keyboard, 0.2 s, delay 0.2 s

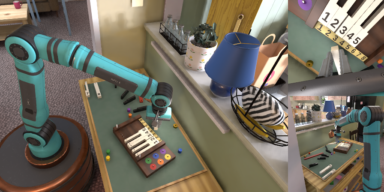R 102 781 626, -1 100 10, -100 -2 6, 16. Camera 863, 4 68 73, 100 -5 0

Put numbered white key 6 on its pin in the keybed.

> a27 r3 w10 i4 e7 j2 x6
